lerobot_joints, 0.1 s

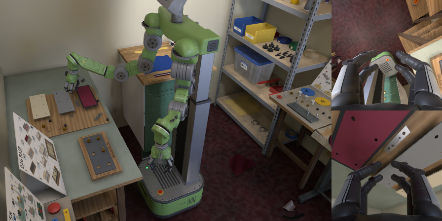R joints 24 15 38 60 132 125 65, 575 -438 907, 16 -16 -97, 70 71 0, 20, tips 19 -18 147, 18 18 147, -18 18 147, -18 -18 147. L joints 49 -29 85 61 111 159 -150, 326 471 945, 0 0 -100, 85 -52 0, 40, tips 18 28 147, 18 -28 146, -18 -28 146, -18 28 146. Torso joints 716. Base. Camera 763 1345 2031, -37 -71 -60, -90 43 4
{"right_j1.pos": 24.0, "right_j2.pos": 15.2, "right_j3.pos": 37.9, "right_j4.pos": 59.9, "right_j5.pos": 131.7, "right_j6.pos": 125.2, "right_j7.pos": 65.2, "right_grip.pos": 16, "right_thumb_x.pos": 18.6, "right_thumb_y.pos": -18.4, "right_thumb_z.pos": 146.9, "right_index_x.pos": 18.4, "right_index_y.pos": 17.8, "right_index_z.pos": 146.8, "right_middle_x.pos": -18.4, "right_middle_y.pos": 17.7, "right_middle_z.pos": 146.7, "right_ring_x.pos": -18.4, "right_ring_y.pos": -17.9, "right_ring_z.pos": 146.8, "left_j1.pos": 48.5, "left_j2.pos": -29.2, "left_j3.pos": 85.1, "left_j4.pos": 61.0, "left_j5.pos": 110.7, "left_j6.pos": 158.9, "left_j7.pos": -149.5, "left_grip.pos": 31, "left_thumb_x.pos": 18.4, "left_thumb_y.pos": 27.6, "left_thumb_z.pos": 146.9, "left_index_x.pos": 18.4, "left_index_y.pos": -27.9, "left_index_z.pos": 146.1, "left_middle_x.pos": -18.4, "left_middle_y.pos": -27.9, "left_middle_z.pos": 146.1, "left_ring_x.pos": -18.4, "left_ring_y.pos": 27.9, "left_ring_z.pos": 146.1, "t1.pos": 715.9, "forward.pos": 0.0, "left.pos": 0.0, "turn_left.pos": 0.0}

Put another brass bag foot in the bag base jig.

{"right_j1.pos": 28.8, "right_j2.pos": 22.1, "right_j3.pos": 33.0, "right_j4.pos": 55.2, "right_j5.pos": 134.3, "right_j6.pos": 120.3, "right_j7.pos": 66.9, "right_grip.pos": 16, "right_thumb_x.pos": 18.5, "right_thumb_y.pos": -18.4, "right_thumb_z.pos": 146.9, "right_index_x.pos": 18.4, "right_index_y.pos": 17.6, "right_index_z.pos": 146.8, "right_middle_x.pos": -18.4, "right_middle_y.pos": 18.0, "right_middle_z.pos": 146.8, "right_ring_x.pos": -18.4, "right_ring_y.pos": -17.6, "right_ring_z.pos": 146.2, "left_j1.pos": 48.5, "left_j2.pos": -29.2, "left_j3.pos": 85.1, "left_j4.pos": 61.0, "left_j5.pos": 110.7, "left_j6.pos": 158.9, "left_j7.pos": -149.5, "left_grip.pos": 32, "left_thumb_x.pos": 18.4, "left_thumb_y.pos": 27.6, "left_thumb_z.pos": 147.0, "left_index_x.pos": 18.4, "left_index_y.pos": -28.2, "left_index_z.pos": 146.2, "left_middle_x.pos": -18.4, "left_middle_y.pos": -28.2, "left_middle_z.pos": 146.2, "left_ring_x.pos": -18.4, "left_ring_y.pos": 28.3, "left_ring_z.pos": 146.2, "t1.pos": 715.9, "forward.pos": -0.2, "left.pos": -0.1, "turn_left.pos": 0.0}
